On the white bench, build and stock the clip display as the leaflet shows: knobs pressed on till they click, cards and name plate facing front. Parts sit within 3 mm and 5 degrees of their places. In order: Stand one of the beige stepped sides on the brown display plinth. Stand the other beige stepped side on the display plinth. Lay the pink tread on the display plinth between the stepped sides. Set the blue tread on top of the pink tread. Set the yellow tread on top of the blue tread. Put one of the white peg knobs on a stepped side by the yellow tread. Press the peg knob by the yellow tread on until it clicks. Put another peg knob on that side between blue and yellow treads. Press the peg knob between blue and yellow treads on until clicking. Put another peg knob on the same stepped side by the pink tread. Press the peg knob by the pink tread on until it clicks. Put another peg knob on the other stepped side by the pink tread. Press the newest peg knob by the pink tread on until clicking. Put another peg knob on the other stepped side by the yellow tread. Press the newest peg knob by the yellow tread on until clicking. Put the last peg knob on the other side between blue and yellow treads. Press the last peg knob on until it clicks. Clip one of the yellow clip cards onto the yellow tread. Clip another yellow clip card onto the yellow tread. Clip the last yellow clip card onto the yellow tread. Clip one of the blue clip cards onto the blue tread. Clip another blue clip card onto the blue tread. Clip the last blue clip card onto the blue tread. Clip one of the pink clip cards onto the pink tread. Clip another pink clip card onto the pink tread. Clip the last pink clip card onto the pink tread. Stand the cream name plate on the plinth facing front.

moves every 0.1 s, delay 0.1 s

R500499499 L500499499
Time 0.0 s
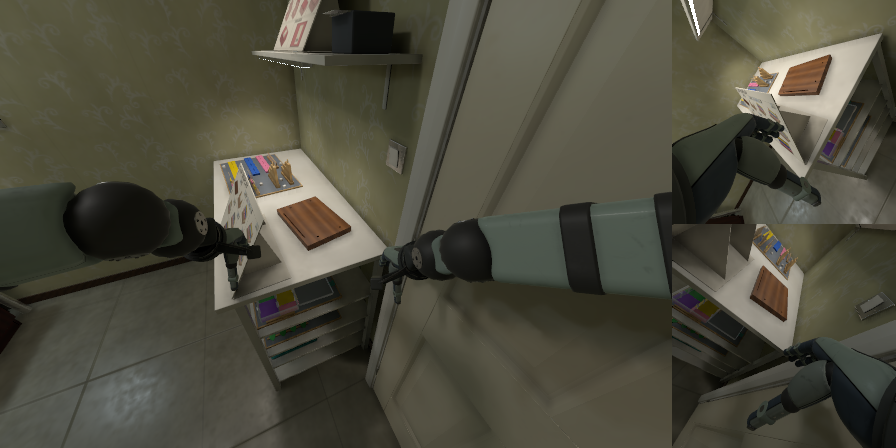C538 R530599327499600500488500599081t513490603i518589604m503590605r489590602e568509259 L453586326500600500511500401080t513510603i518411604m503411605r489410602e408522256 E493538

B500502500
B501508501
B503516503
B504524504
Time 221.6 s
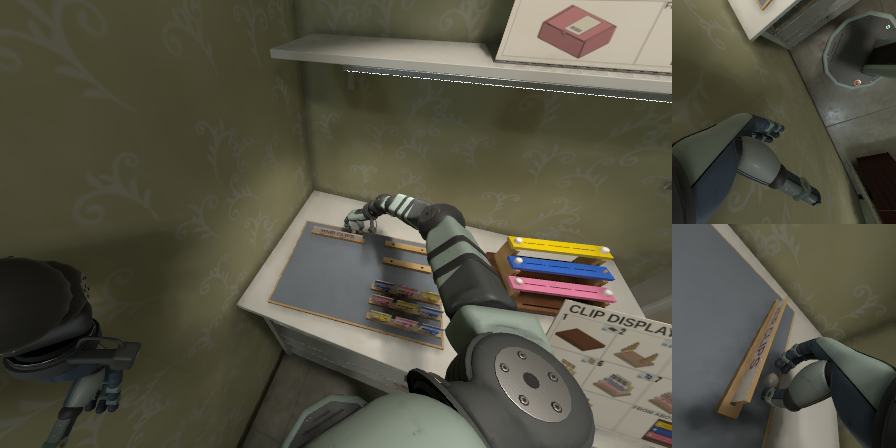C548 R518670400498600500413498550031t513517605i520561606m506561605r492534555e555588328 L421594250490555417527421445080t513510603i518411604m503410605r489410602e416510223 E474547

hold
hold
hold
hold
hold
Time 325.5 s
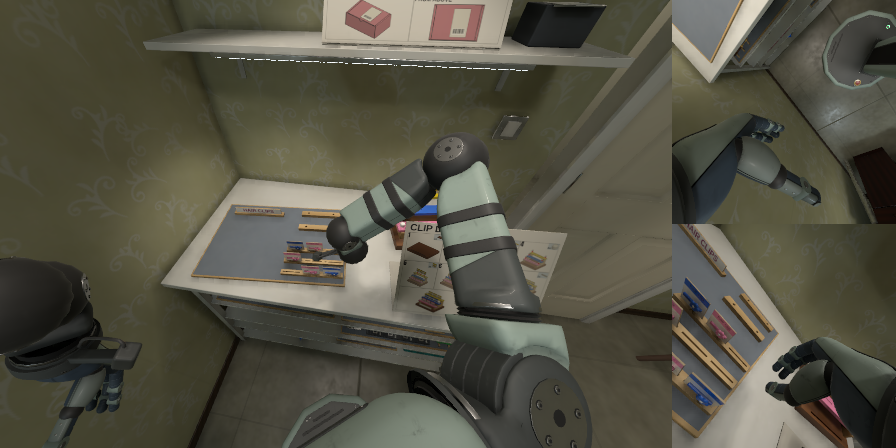C547 R504642353500599513507487599014t513526604i520553606m505552606r492534555e541549325 L422595250490555417527421445080t513510603i518411604m503410605r489410602e417510223 E474547

R474524485499501500500e451510495
R489521493e473510497
R499514498e489509500
R502506500
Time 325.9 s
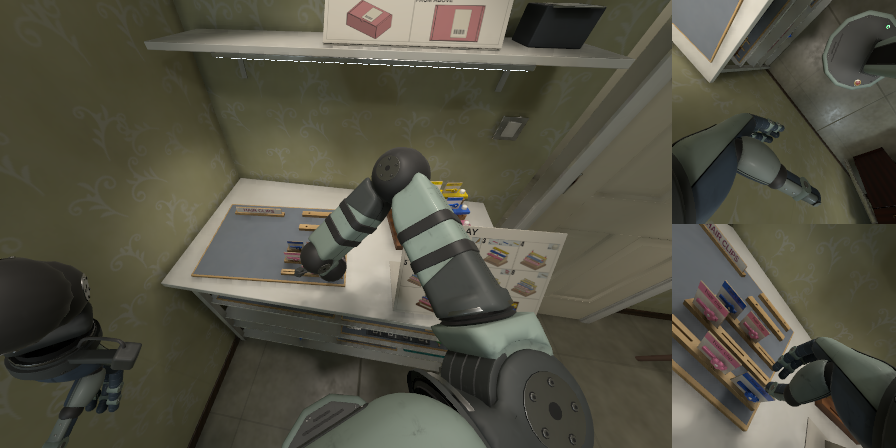C547 R497652349500599512508488599014t513526604i520553606m505552606r492534555e527553324 L422595250490555417527421445080t513510603i518411604m503410605r489410602e417510223 E474547

hold
hold
hold
R500500499
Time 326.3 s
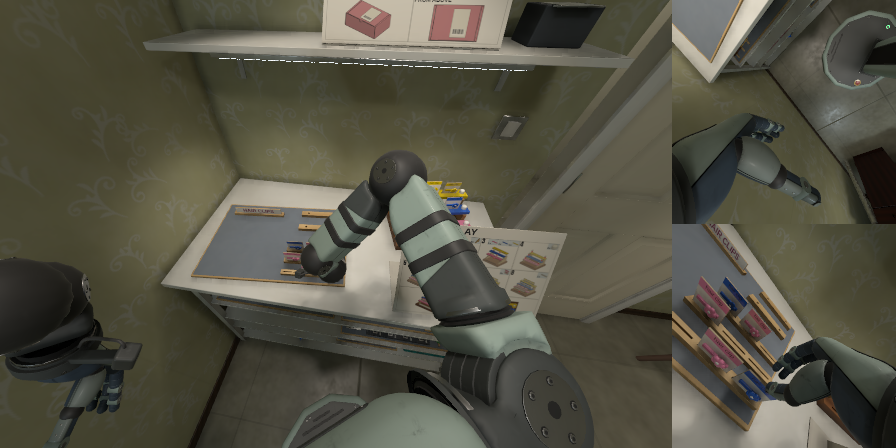C547 R496652349500599512508488599014t513526604i520553606m505552606r492534555e526554324 L422595250490555417527421445080t513510603i518411604m503410605r489410602e416510223 E474547

R501507499
R501515499
R501518499
R501516499
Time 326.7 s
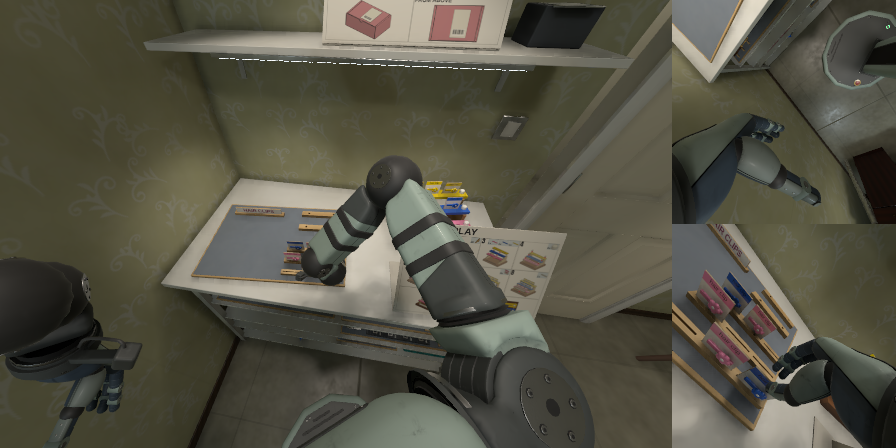C547 R497658349500599512508488599014t513526604i520553606m505552606r492534555e524558325 L422595250490555417527421445080t513510603i518411604m503410605r489410602e416510223 E474547

R501509499
hold
hold
hold
hold
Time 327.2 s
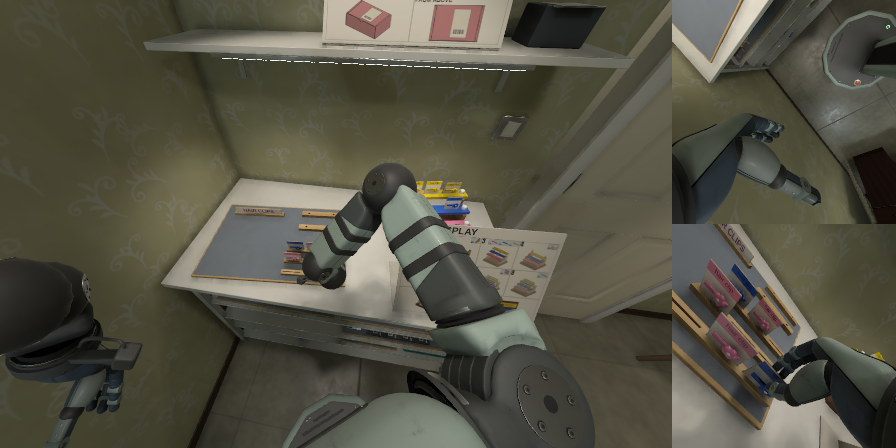C547 R497660349500599512508488599014t513526604i520553606m505552606r492534555e524560325 L422595250490555417527421445080t513510603i518411604m503410605r489410602e416510223 E474547

Rt500502500i500498500m501497500
Rt500505500i500494500m501494500
hold
Rt500505500i500494500m500494500
Rt500505500i500494500m500494500
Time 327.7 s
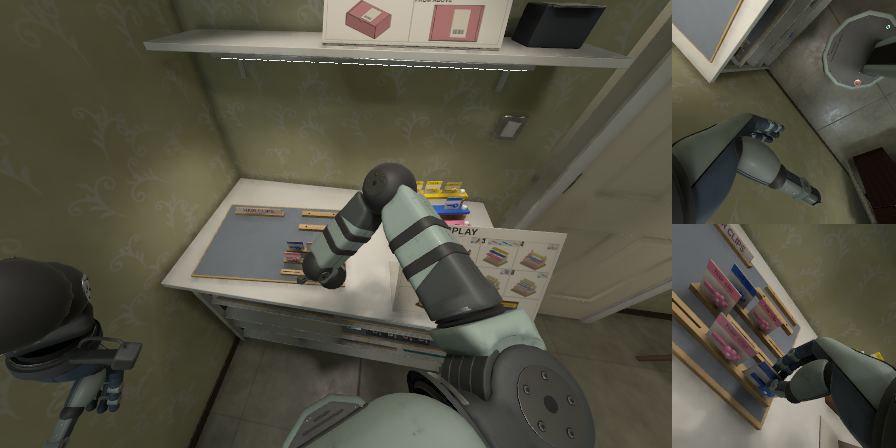C547 R497660349500599512508488599003t513531605i520547606m506546606r492534555e524560325 L422595250490555417527421445080t513510603i518411604m503410605r489410602e416510223 E474547

Rt500505500i500495499m500495499
Rt500501500i500497499m500498499
Rt500506498i499497499m499497498r500500499
Rt501510496i499496498m499495497r500500497
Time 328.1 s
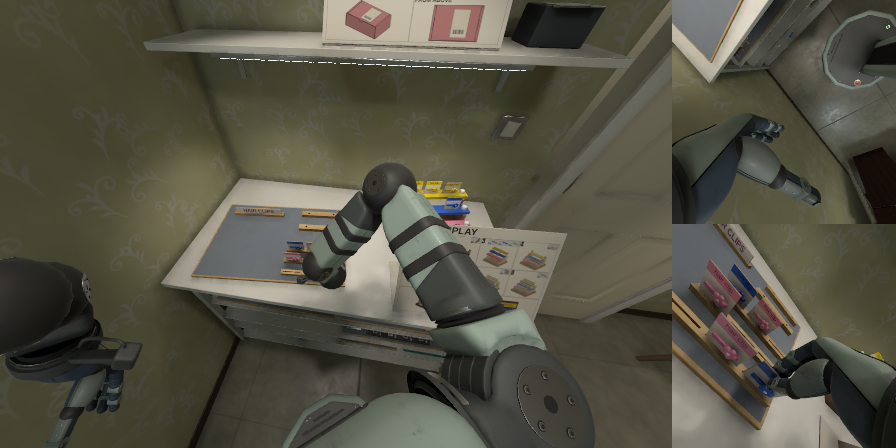C547 R497660349500599512508488599000t513532605i520544606m506544606r492534555e524560325 L422595250490555417527421445080t513510603i518411604m503410605r489410602e416510223 E474547

hold
Rt501510496i499495498m499494497
Rr500500498
R501498499t501509497r500500498
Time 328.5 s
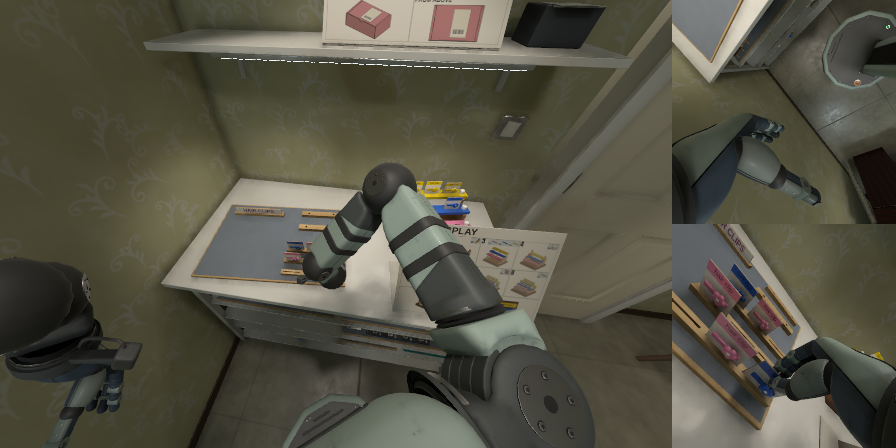C547 R497660349500599512508488599000t513533604i520544605m505543606r492534552e524560325 L422595250490555417527421445080t513510603i518411604m503410605r489410602e416510223 E474547

R501489499
R503478500r500500498
R515474507
R529473516
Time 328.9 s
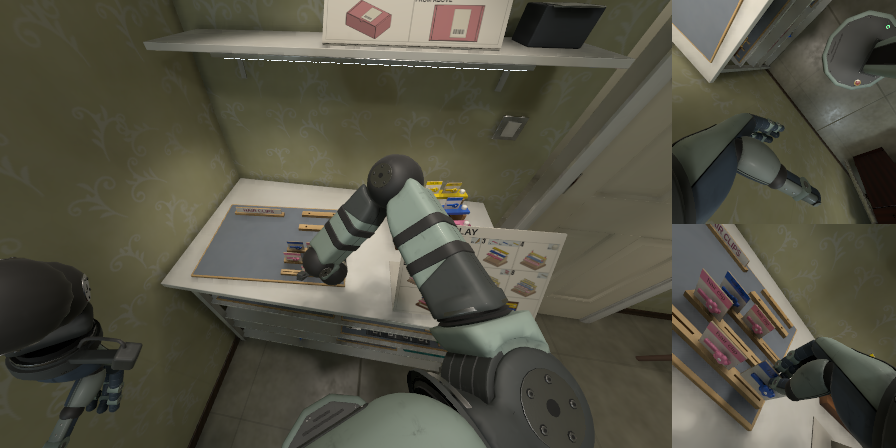C547 R500653351500599512508488599000t513532604i520543605m505543605r492534550e529553325 L422595250490555417527421445080t513510603i518411604m503410605r489410602e417510223 E474547

R539473522499499500500m500495498r500501498e559478501
R542475524499498500500
R543475524
R542475524500499500500
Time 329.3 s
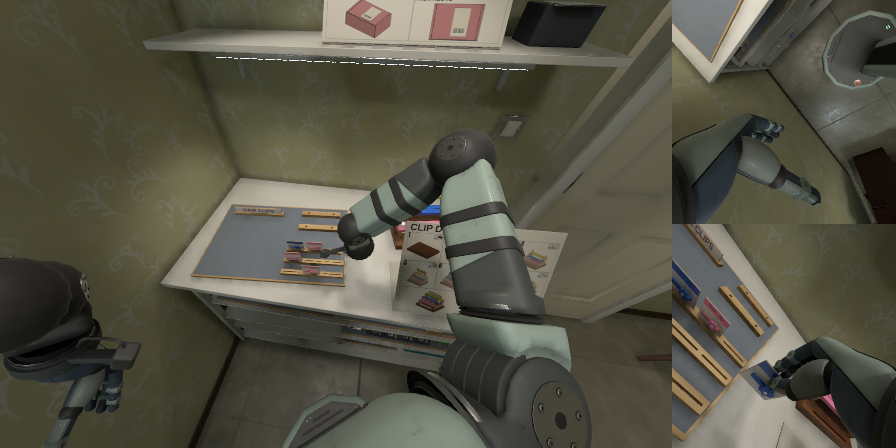C548 R516641361499599512506489599000t513532604i520543605m505543606r492535548e555544322 L421594250490555417527421445080t513510603i518411604m503410605r489410602e416510223 E474547

R541476524500499500500t501510497r500501499
R541476524499498500500
R542478524e550504479
R544480526e544508480
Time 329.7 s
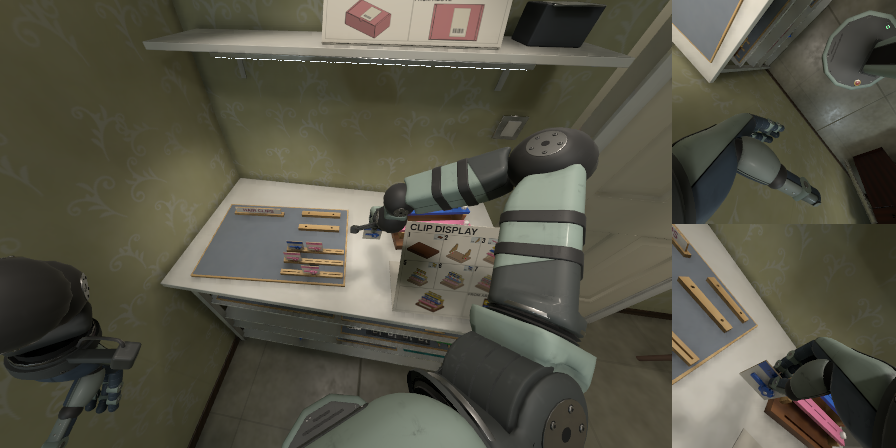C547 R535631373498599511504489599000t513533605i520543605m505543606r492536547e580542314 L421594250490555417527421445080t513510603i518411604m503410605r489410602e416510223 E474547

R545482526500499499500e535510482
R545483526500498499500
R544486526
R544488526500498500500
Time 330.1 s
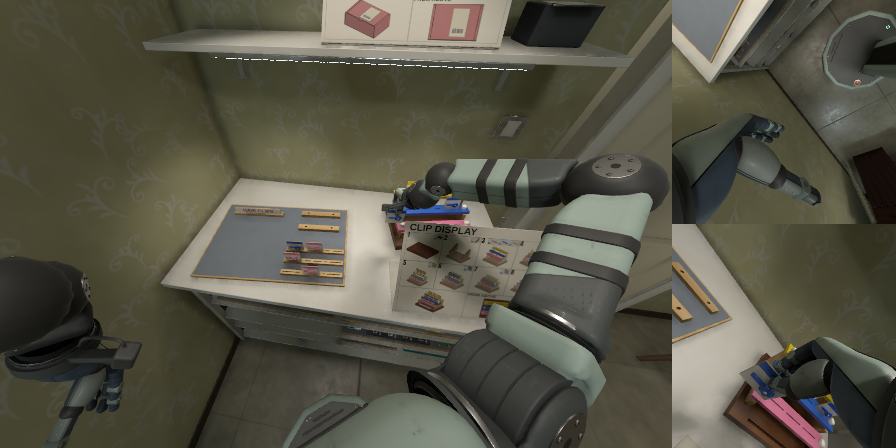C547 R554624385498599511502490599000t513533605i520543605m505543606r492536547e593547306 L421595250490555417527421445080t513510603i518411604m503410605r489410602e416510223 E474547

R544490526499498500500
R545492527
R545493527500499499500
R544494527500498499500
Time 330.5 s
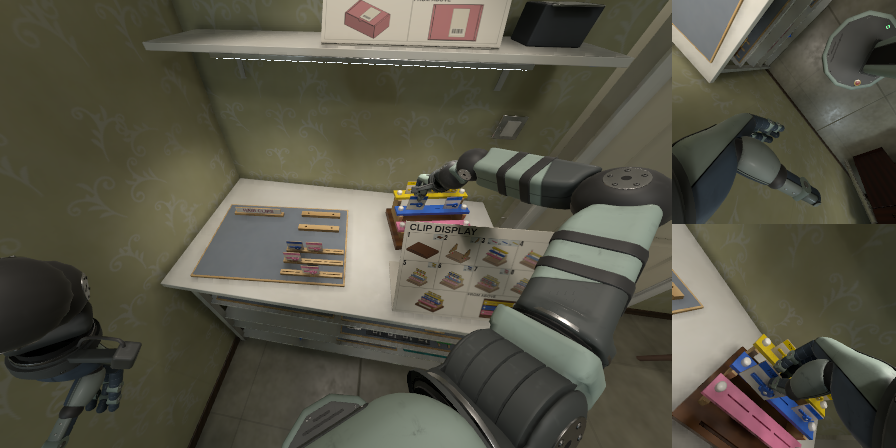C547 R574621397498600509499491600000t513533605i520543605m505543606r492536547e595550305 L421594250490555417527421445080t513510603i518411604m503410605r489410602e416510223 E474547

R544494527500498500500
R543497526
R532510520501499500500
R521524512
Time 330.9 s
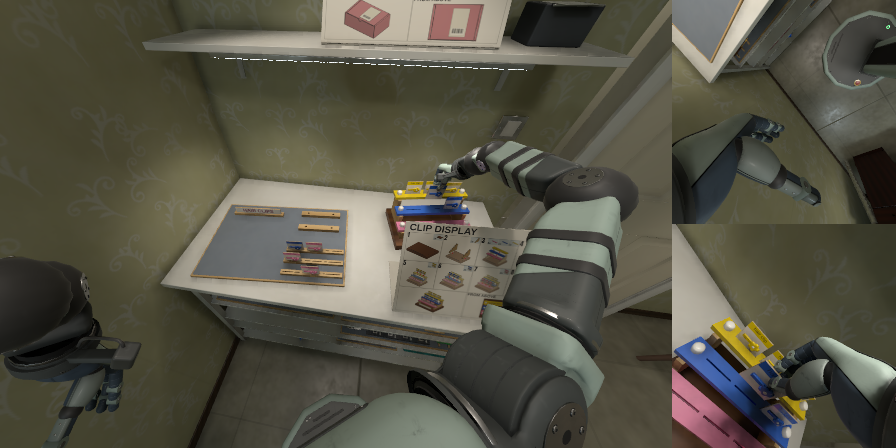C547 R592622409497600509496491600000t513533605i520543605m505543606r492536547e590555312 L421595250490555417527421445080t513510603i518411604m503410605r489410602e416510223 E474547

R510526505
R502520501
R499510498
hold
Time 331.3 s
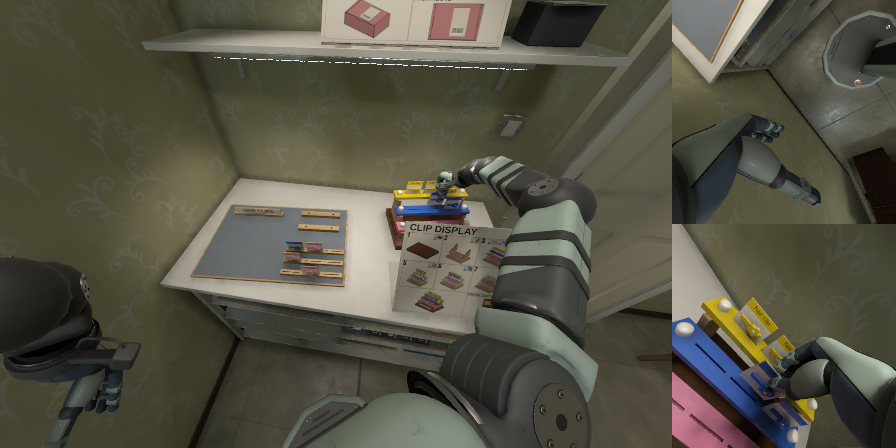C548 R595631410497600509496491600000t513533605i520543605m505543606r492536547e588561315 L421594250490555417527421445080t513510603i518411604m503410605r489410602e416510223 E474547

hold
hold
hold
hold
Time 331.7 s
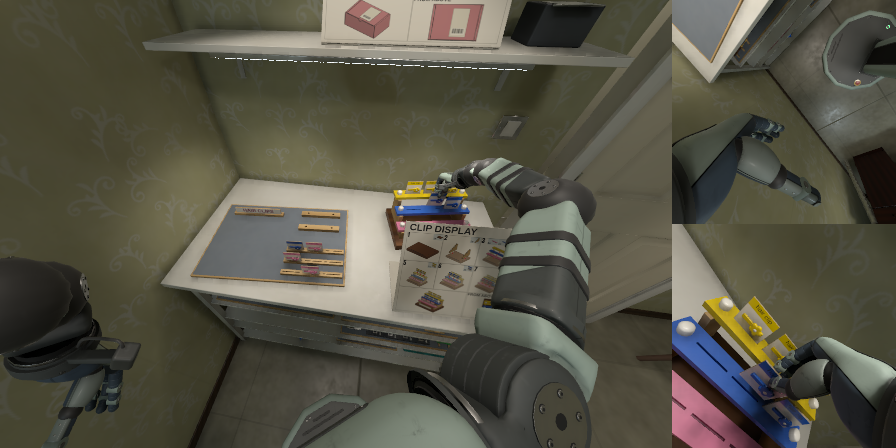C547 R595631410497600509496490599000t513533605i520543605m505543606r492536547e589561315 L421595250490555417527421445080t513510603i518411604m503410605r489410602e416510223 E474547

hold
R499498498
R498498498
hold
hold
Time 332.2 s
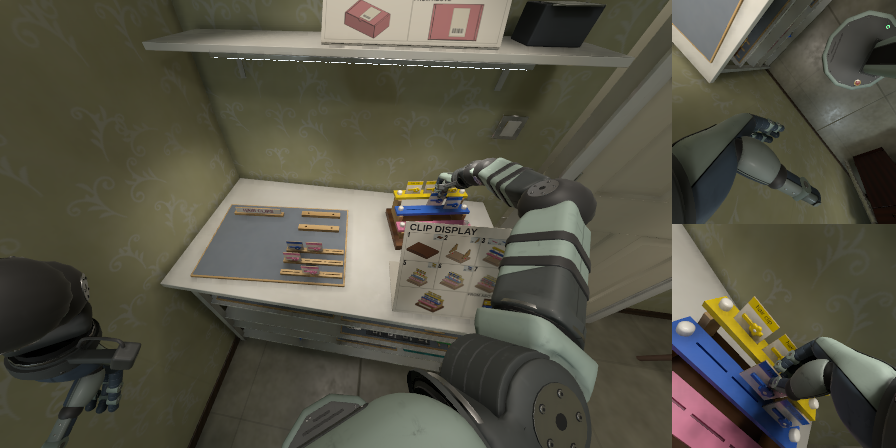C547 R594631410497600509497490599000t513533605i520543605m505543606r492536547e589561315 L421595250490555417527421445080t513510603i518411604m503410605r489410602e416510223 E474547

hold
R498500498499499498500
R497503498498499496500
R497504498499499496500
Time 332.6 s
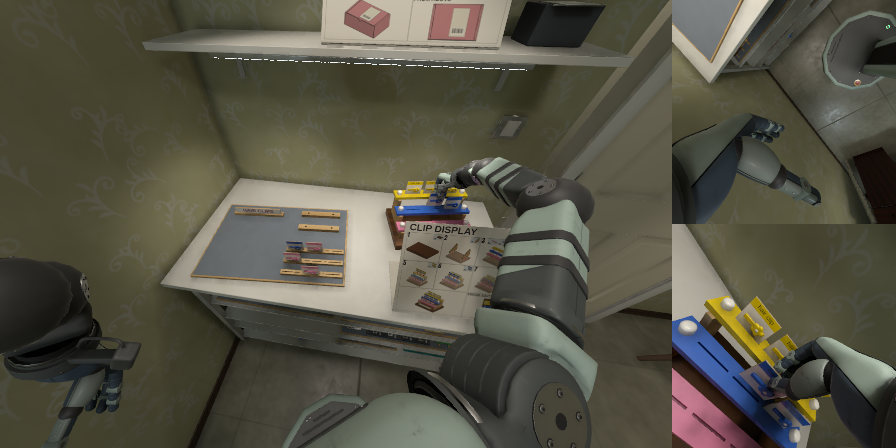C547 R594632410500600508495492600000t513533605i520543605m505543606r492536547e587561316 L421594250490555417527421445080t513510603i518411604m503410605r489410602e416510223 E474547

R497504498499499496500
R498504498499499496500
R498503498499499497500
R499501498499500498500
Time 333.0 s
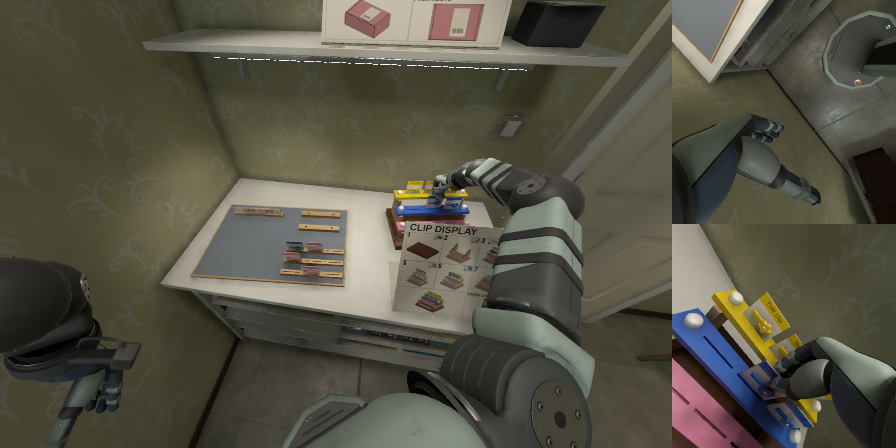C548 R593634410505600506493494600000t513533605i520543605m505543606r492536547e585561317 L421595250490555417527421445080t513510603i518411604m503410605r489410602e416510223 E474547

hold
hold
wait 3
R500499499501501500500
R500500499
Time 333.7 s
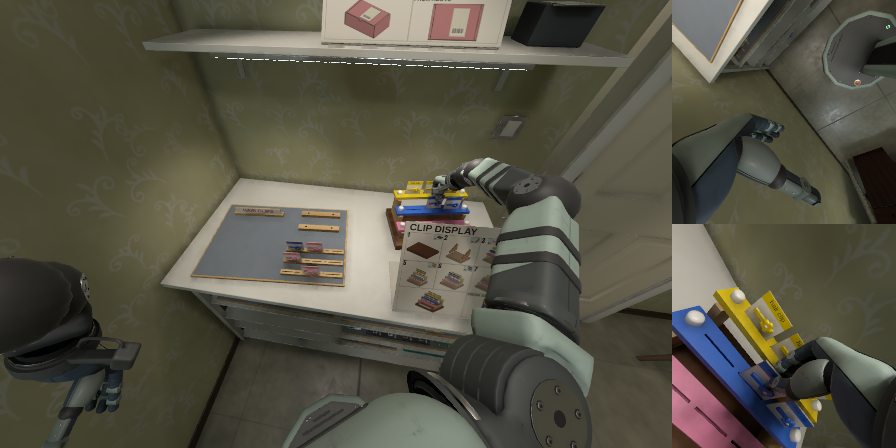C547 R593634410506600506494494600000t513533605i520543605m505543606r492536547e585561317 L421594250490555417527421445080t513510603i518411604m503410605r489410602e416510223 E474547

R500501498
hold
hold
R499499498
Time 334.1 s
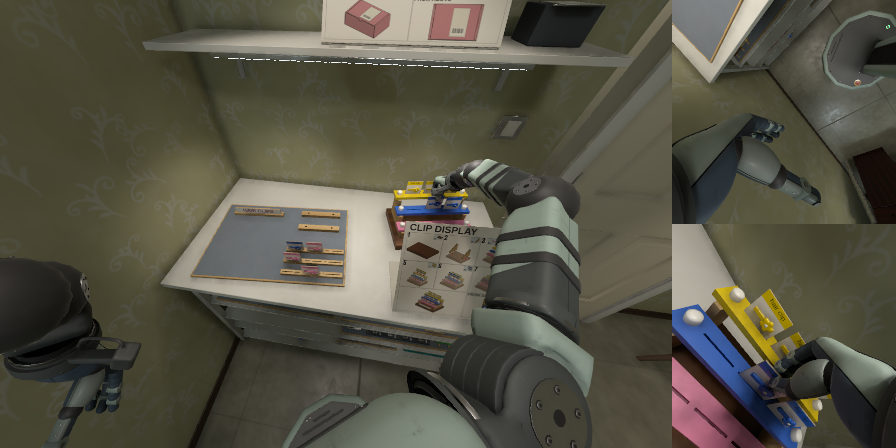C547 R594635410506600506495494600000t513533605i520543605m505543606r492536547e585561317 L421594250490555417527421445080t513510603i518411604m503410605r489410602e416510223 E474547

hold
R499499499
R499499499
R498500499
R498500498
R499500497500500501500
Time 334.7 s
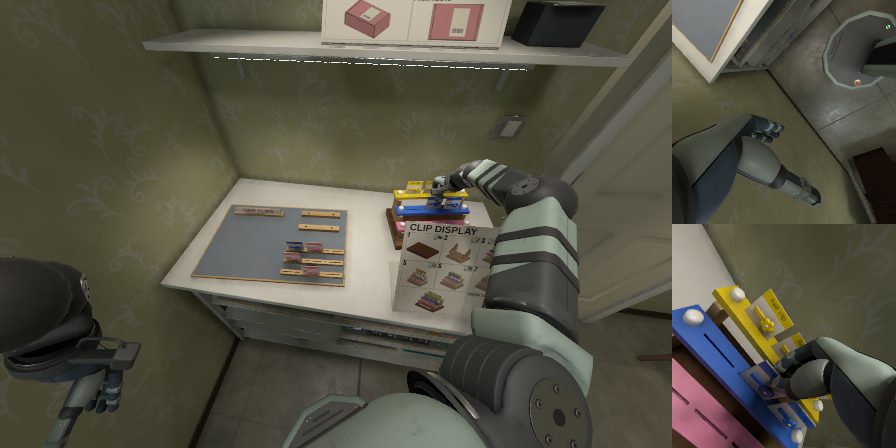C548 R593636411506600506495494600000t513533605i520543605m505543606r492536547e585562318 L421595250490555417527421445080t513510603i518411604m503410605r489410602e416510223 E474547

R500500497500500502500
R502501497501500503500t500511496
R503502497502500504500
R502501498501500504500
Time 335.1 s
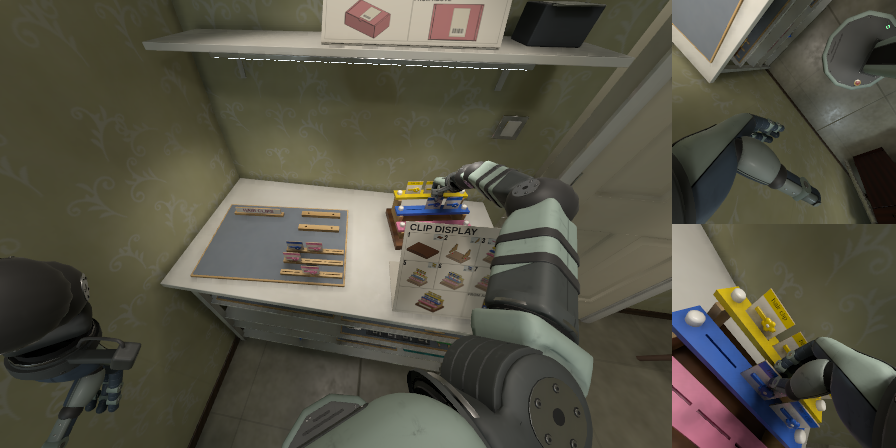C548 R594637410503600507495493600000t512533605i520543605m505543606r492536547e587563317 L421595250490555417527421445080t513510603i518411604m503410605r489410602e416510223 E474547

R501500498501500503500
R500500498
hold
hold
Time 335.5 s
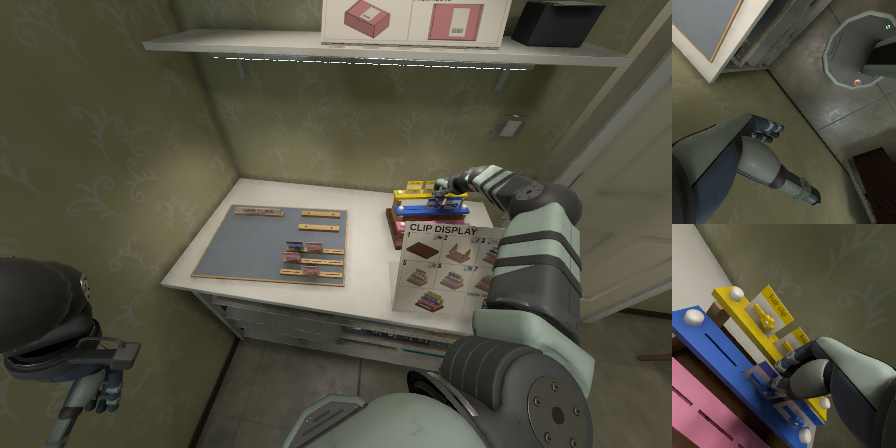C548 R594637410499600508495492600000t512533604i520543605m505543606r492536547e587564316 L421594250490555417527421445080t513510603i518411604m503410605r489410602e416510223 E474547

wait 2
Rt500505498i499498499m500497498
Rt501500500i500499500m500499500
Rt500499500i500501500m500501500
Ri500501500
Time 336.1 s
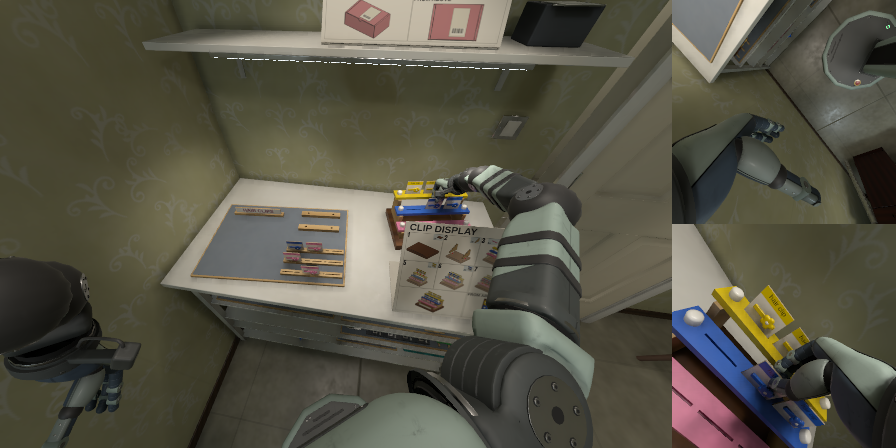C547 R594637410499600508495492600000t512531605i520544606m505544606r492536547e587564316 L421594250490555417527421445080t513510603i518411604m503410605r489410602e416510223 E474547

Rt500499500i500501500m500501500
Ri500502500m500502500
Rt500495500i500505500m500505500
Rt500494500i500508500m500508500r500499504
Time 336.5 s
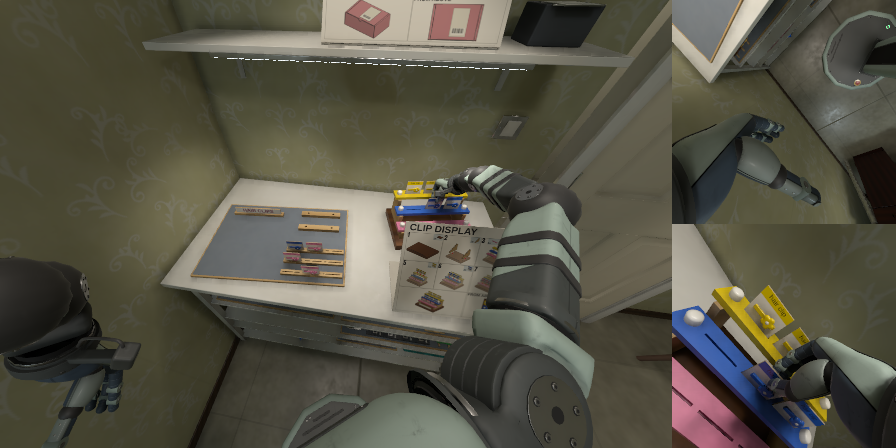C547 R594637410499600508495492600003t512530605i520546606m505545606r492536547e587564316 L421595250490555417527421445080t513510603i518411604m503410605r489410602e416510223 E474547

Rt500496500m500507500
Ri500504500m500504499r500499504
Rr500499504
Rr500499504
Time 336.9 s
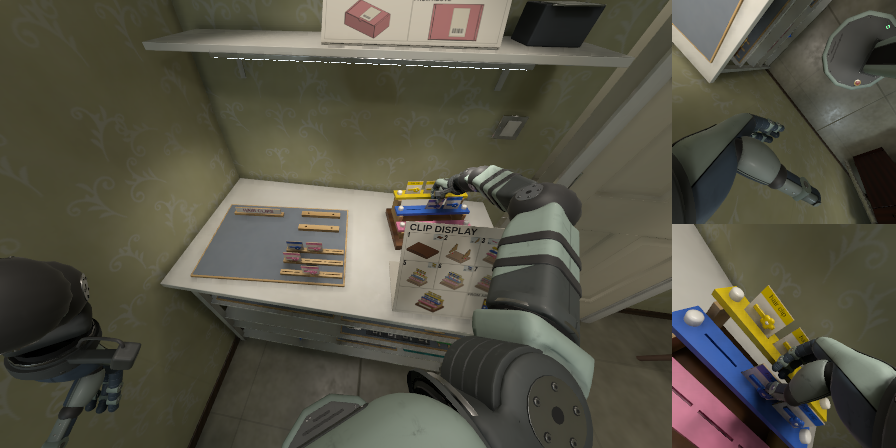C547 R594637410499600508495492600014t512526605i520553606m505553606r492535551e587564316 L421595250490555417527421445080t513510603i518411604m503410605r489410602e416510223 E474547

hold
Rr500500502
Rr500500501
hold
R500498498503500500500
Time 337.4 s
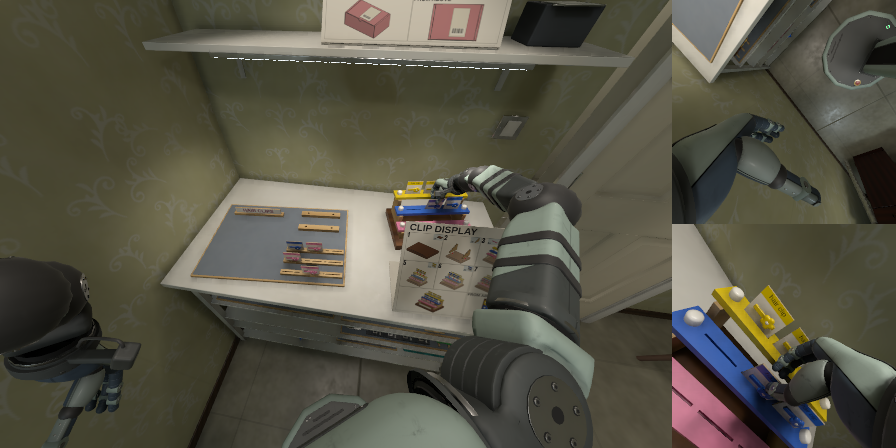C547 R594637410499600508495492600015t512525605i520553606m505553605r492534555e587564316 L421595250490555417527421445080t513510603i518411604m503410605r489410602e416510223 E474547

R500498499508500500500
R500498499511500501500
R500498497512500501500
R499497498510500500500
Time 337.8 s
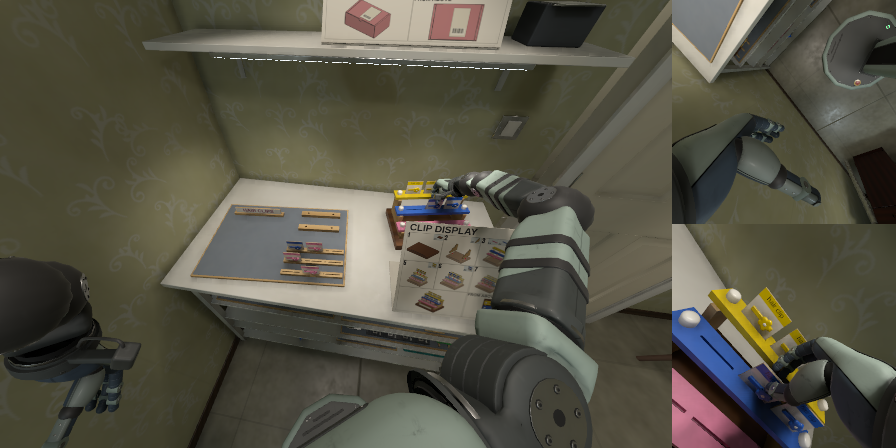C548 R594637411498598520495480598015t512525605i520553606m505553605r492534555e593565312 L421595250490555417527421445080t513510603i518411604m503410605r489410602e416510223 E474547

R499498499505500500500
hold
hold
hold
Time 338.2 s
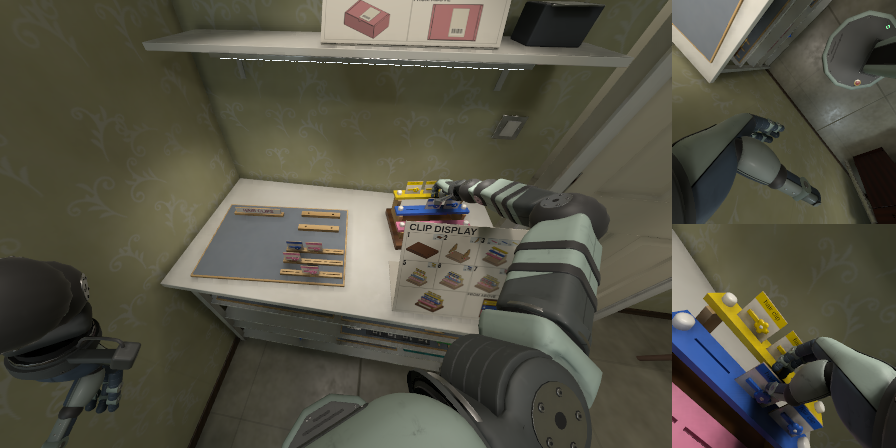C547 R594637411498596527495473596015t512525605i520553606m505553605r492534555e594565311 L421595250490555417527421445080t513510603i518411604m503410605r489410602e416510223 E474547

hold
hold
hold
hold
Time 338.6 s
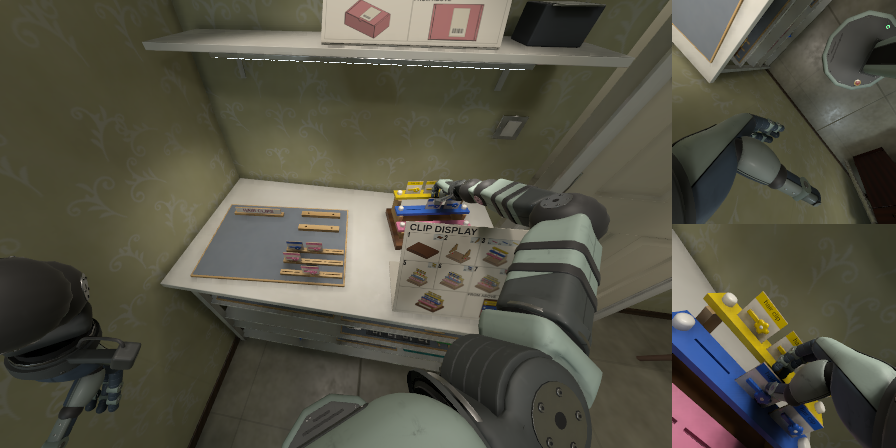C547 R594637411498596527495473596015t512525605i520553606m505553605r492534555e594565311 L421594250490555417527421445080t513510603i518411604m503410605r489410602e416510223 E474547

R499498499
R499498500
R499499500
hold
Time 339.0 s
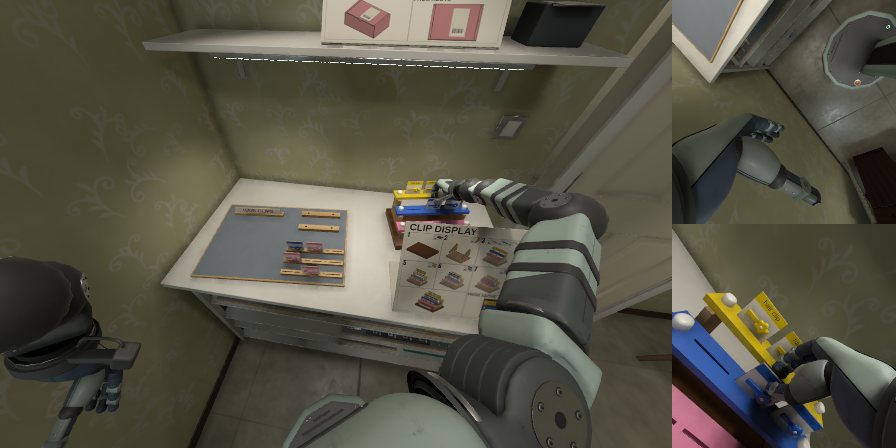C547 R594637412498596527495473596015t512525605i520553606m505553605r492534555e594565312 L421595250490555417527421445080t513510603i518411604m503410605r489410602e416510223 E474547

R500498499
hold
hold
hold
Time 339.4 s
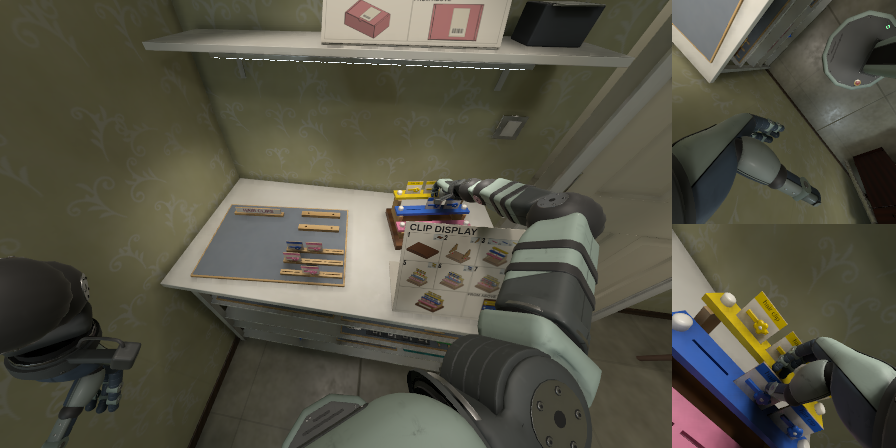C547 R594637412498596527495473596015t512525605i520553606m505553605r492534555e594566312 L421595250490555417527421445080t513510603i518411604m503410605r489410602e416510223 E474547

hold
hold
R499499497
hold
R500498499
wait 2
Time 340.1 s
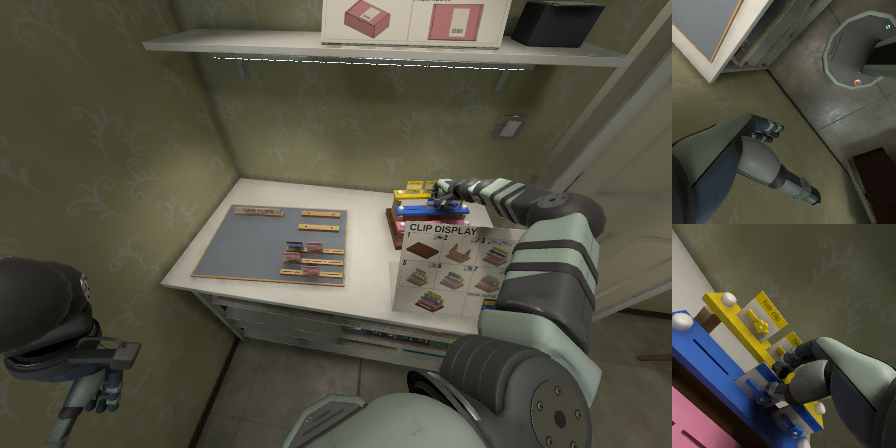C547 R594637412498596527495473596015t512525605i520553606m505553605r492534555e593566312 L421595250490555417527421445080t513510603i518411604m503410605r489410602e416510223 E474547

hold
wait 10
R499498499
hold
hold
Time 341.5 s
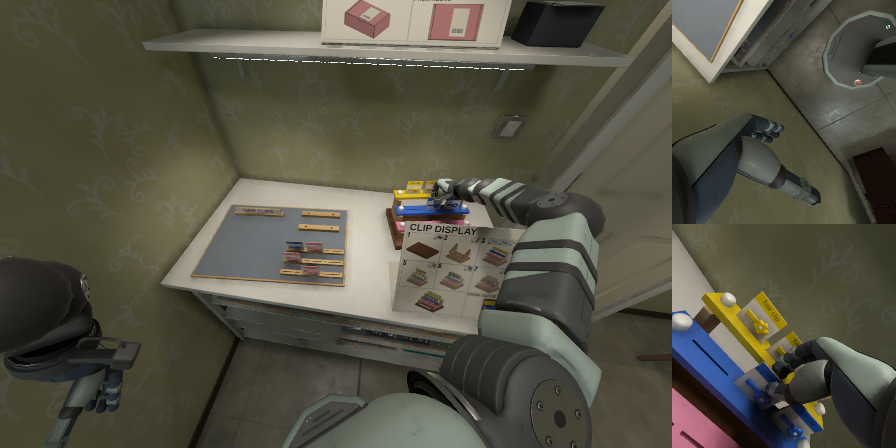C547 R594637412498596527495473596015t512525605i520553606m505553605r492534555e593566312 L421595250490555417527421445080t513510603i518411604m503410605r489410602e416510223 E474547

hold
hold
R503502494500501500500
R505503490499502499500e507503494
R504493492e507499494
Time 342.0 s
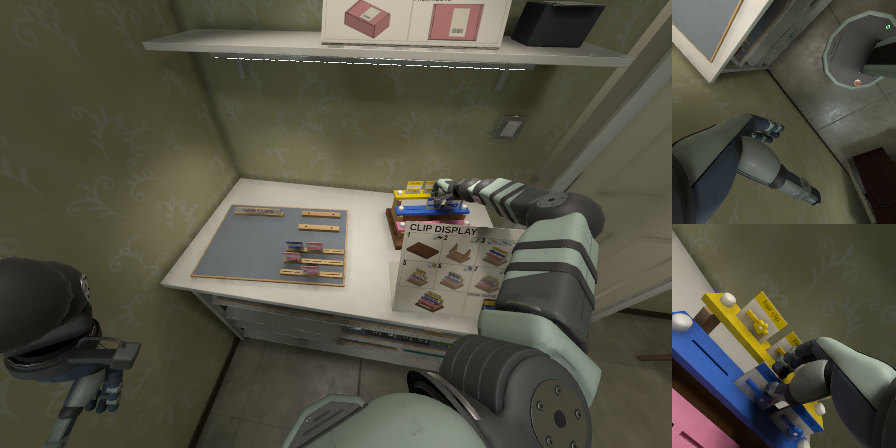C548 R595638411499596526496474596015t512525605i520553606m505553605r492534555e595566311 L421595250490555417527421445080t513510603i518411604m503410605r489410602e416510223 E474547

R499481495
R486481494499501500500
R471487492
R459495489499501500500
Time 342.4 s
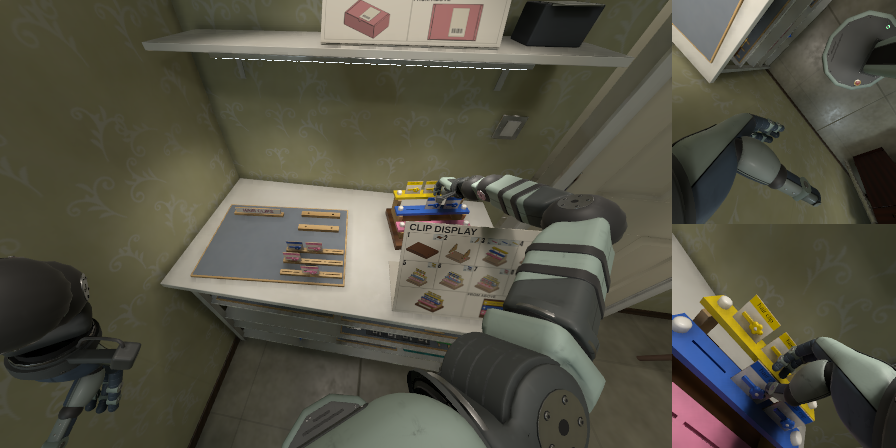C547 R591632409499597525498475597015t512525605i520553606m505553605r492534555e597562308 L421594250490555417527421445080t513510603i518411604m503410605r489410602e415510223 E474547

R451502486499501500500
R448505486498501500500
R447506486498501500500
R446506485499501501500
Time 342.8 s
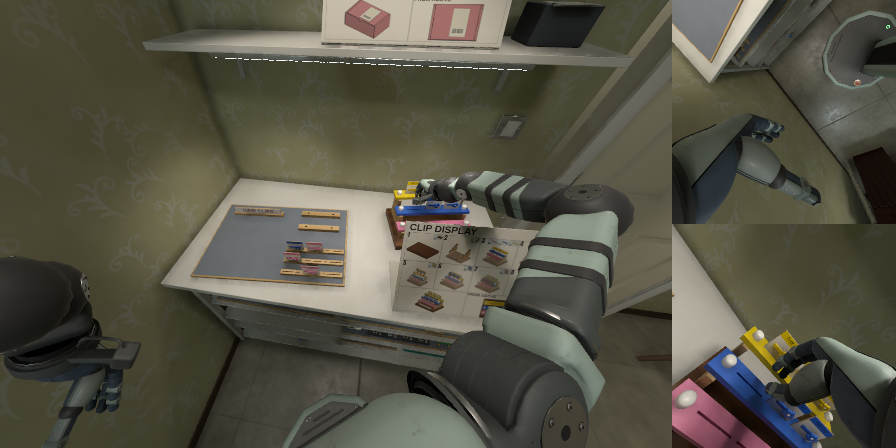C547 R570633404500597523499477597015t512525605i520553606m505553605r492534555e592557311 L421595250490555417527421445080t513510603i518411604m503410605r489410602e416510223 E474547

R447506485499501501500
R448505486498501500500e473495517
R447505486498501500500
R447506486499501500500
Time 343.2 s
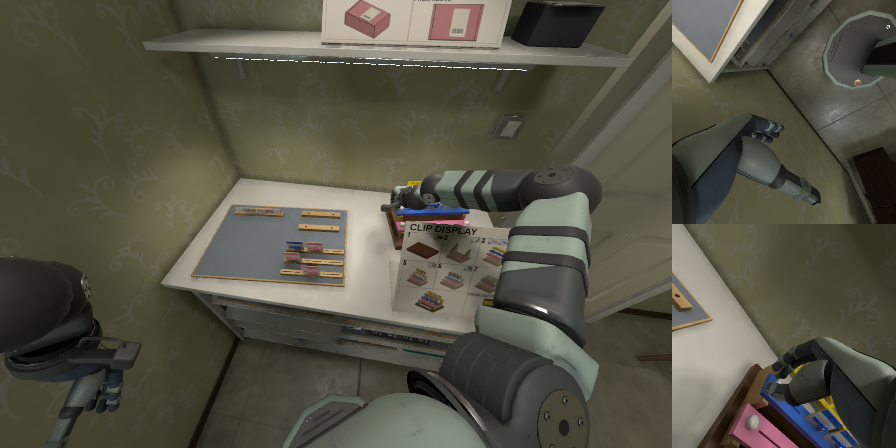C547 R547636398500598521501479598015t512525605i520553606m505553605r492534555e581555318 L421595250490555417527421445080t513510603i518411604m503410605r489410602e416510223 E474547

R447506486499501500500
R447505486499501501500
R447505486499501501500
R448505486498502500500
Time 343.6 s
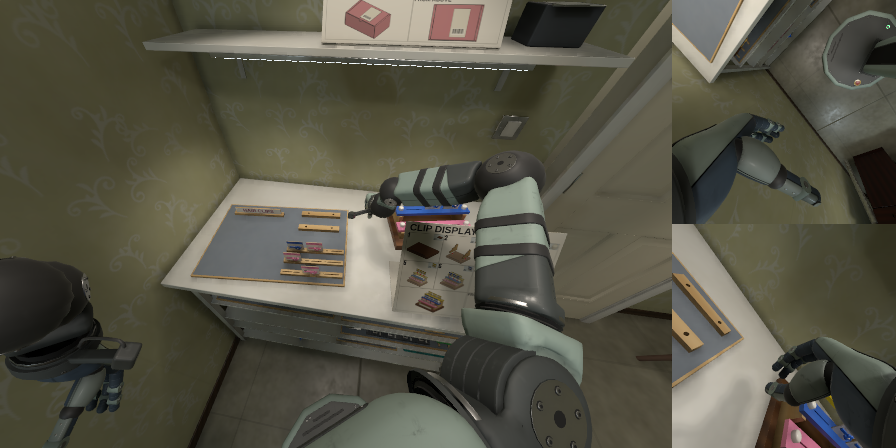C548 R524639392499598519503481598015t512525605i520553606m505553605r492534555e563553325 L421595250490555417527421445080t513510603i518411604m503410605r489410602e416510223 E474547

R447506485
R448506485499501500500
R447506486499501501500
R447505486498501501500e453514500
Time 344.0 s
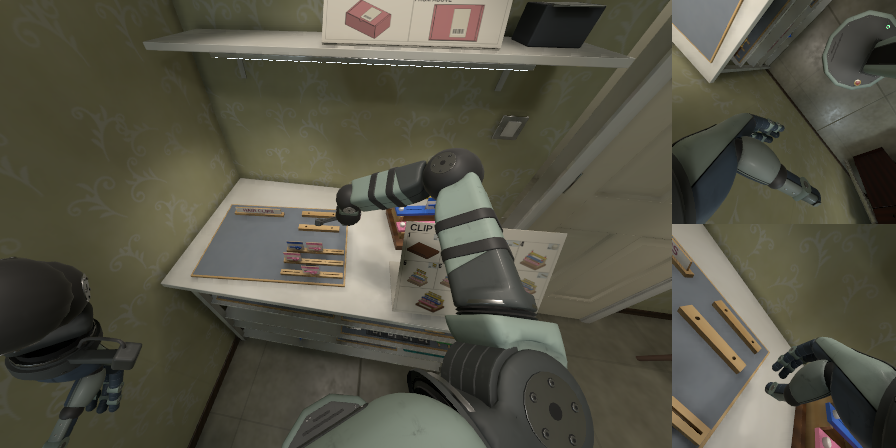C547 R501643386500599516505484599015t512525605i520553606m505553605r492534555e542556327 L422595250490555417527421445080t513510603i518411604m503410605r489410602e416510223 E474547

R449505486498501500500e453516497
R449506486499501500500
R449506486499501500500
R451506487499501500500
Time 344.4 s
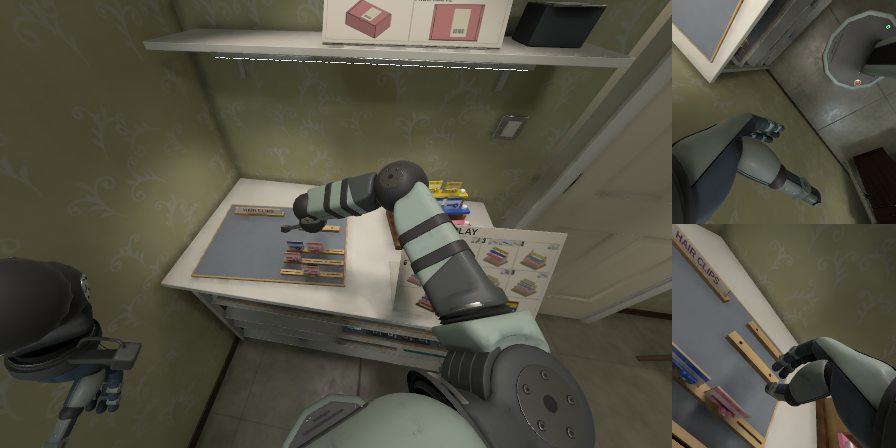C547 R477646380500599513507487599015t512525605i520553606m505553605r492534555e521563324 L422595250490555417527421445080t513510603i518411604m503410605r489410602e416510223 E474547

R458507489499501501500
R475512492
R493516497
R502511500
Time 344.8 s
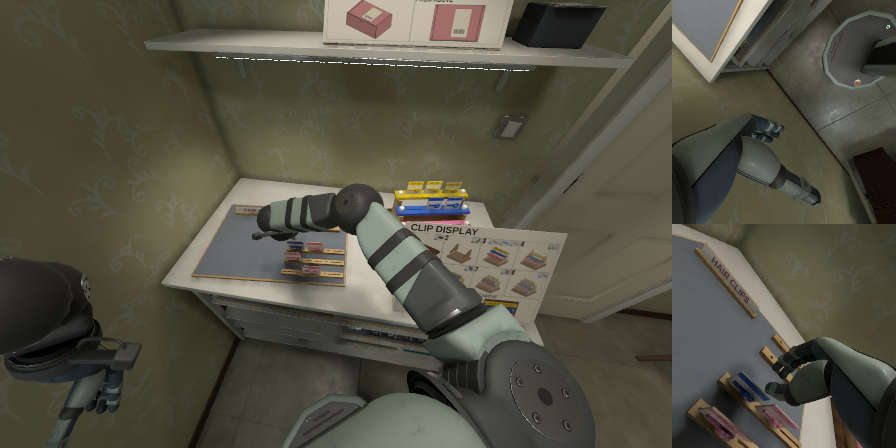C547 R463650377500599512508488599015t512525605i520553606m505553605r492534555e510570320 L422595250490555417527421445080t513510603i518411604m503410605r489410602e417510223 E474547

R503503500500500500500
hold
hold
hold
